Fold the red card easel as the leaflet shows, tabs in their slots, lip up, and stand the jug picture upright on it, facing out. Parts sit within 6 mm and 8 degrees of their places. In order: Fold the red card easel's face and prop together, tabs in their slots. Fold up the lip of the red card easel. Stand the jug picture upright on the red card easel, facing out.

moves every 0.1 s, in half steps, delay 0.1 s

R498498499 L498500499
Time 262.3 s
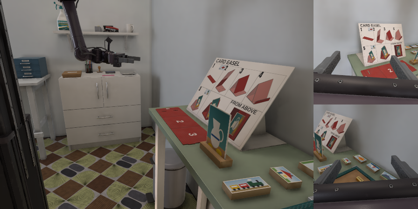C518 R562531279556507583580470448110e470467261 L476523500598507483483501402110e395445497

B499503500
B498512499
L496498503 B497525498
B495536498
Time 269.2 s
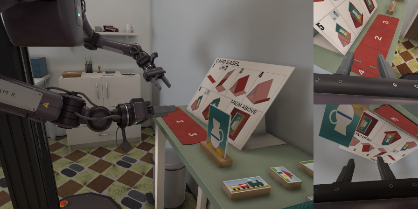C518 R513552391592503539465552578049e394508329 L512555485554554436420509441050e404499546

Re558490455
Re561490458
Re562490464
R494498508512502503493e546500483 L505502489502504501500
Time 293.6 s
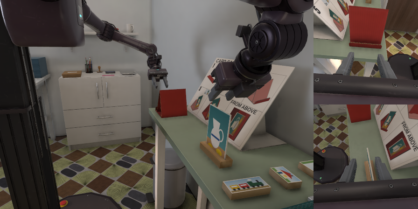C518 R545537376486567573598500519040e481471317 L509560509524553419404500472050e424487549

R511500483500492500500e534450526
R510502480500492500500e533460528
R510502480498492499500e532472531
R506498487e518482522
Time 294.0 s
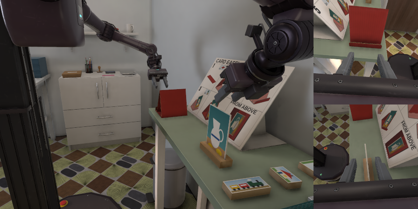C518 R548537372481566573597500525040e487460321 L509560510524553419404500472050e424487549

Re508496511
R496500500500500500500
hold
hold
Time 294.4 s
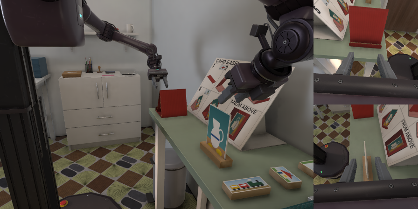C518 R549537371480567572596500527040e489458323 L509559509524553419404500472050e424486549

hold
R496498503
R494498504
hold
hold
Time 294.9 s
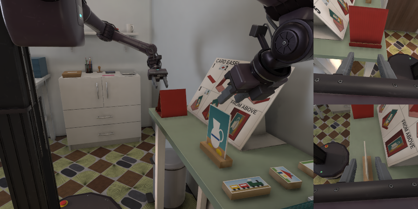C518 R549537371480567572596500527040e488458323 L509560510524553419404500472050e424486549

R497498501
hold
R495502506500500500494
R491508518
R488516530500498500487
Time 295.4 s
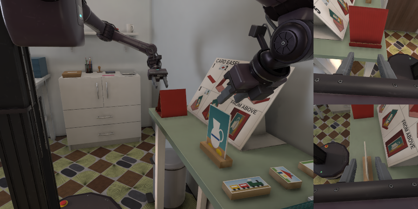C518 R548538372480567572596500527040e488459323 L509560510524553419404500472050e424486549

R487522536
R488524534500500500482
R491524522
R494522513500500500496
